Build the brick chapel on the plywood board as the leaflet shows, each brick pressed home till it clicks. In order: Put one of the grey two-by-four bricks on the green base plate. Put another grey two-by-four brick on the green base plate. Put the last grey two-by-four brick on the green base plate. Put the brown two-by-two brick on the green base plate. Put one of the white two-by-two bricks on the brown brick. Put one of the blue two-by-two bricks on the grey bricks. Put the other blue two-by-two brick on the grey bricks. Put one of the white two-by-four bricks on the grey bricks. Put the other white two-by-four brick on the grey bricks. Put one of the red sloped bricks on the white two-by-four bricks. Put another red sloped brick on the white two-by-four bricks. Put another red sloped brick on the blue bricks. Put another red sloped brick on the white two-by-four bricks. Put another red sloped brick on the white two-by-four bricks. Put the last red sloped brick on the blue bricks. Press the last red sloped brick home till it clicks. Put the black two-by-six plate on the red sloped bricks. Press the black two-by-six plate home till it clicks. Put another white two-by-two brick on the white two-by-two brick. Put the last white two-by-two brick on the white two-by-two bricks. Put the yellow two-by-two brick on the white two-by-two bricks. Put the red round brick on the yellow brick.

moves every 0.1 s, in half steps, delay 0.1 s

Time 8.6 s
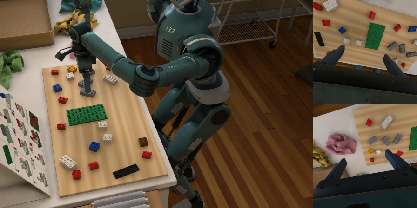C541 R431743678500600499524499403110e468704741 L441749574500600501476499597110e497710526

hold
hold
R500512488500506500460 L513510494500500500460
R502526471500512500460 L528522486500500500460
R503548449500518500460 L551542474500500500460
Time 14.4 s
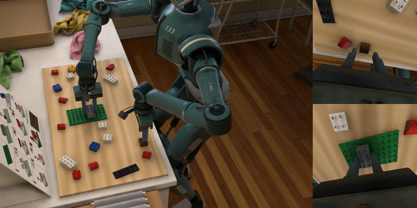C541 R439801590500600500404500473031e450724660 L496794546500600500476500597045e556730502

R502504498
R504504499
R505504503
R503504506
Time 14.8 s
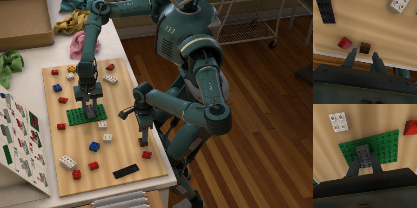C541 R439801590499600500404499473031e450723660 L496794546500600500476500597045e556729502

R499504506
R497506505
R498516502
R498526500
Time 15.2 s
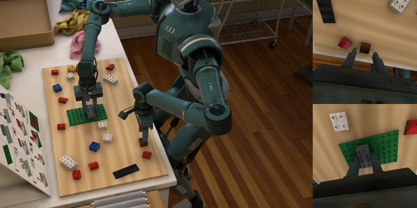C541 R439801590500600499404500473031e450723661 L496794546500600500476500597045e556729502

R498534500
R498538500
hold
R498536500
